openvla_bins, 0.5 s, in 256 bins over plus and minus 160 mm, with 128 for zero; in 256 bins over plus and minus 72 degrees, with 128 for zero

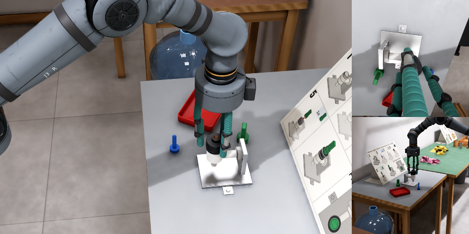R 90 55 1094, 1 70 72, -56 60 -57, 52. Camera 936, -1 -69 -72

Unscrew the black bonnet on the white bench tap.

128 128 128 130 201 204 104
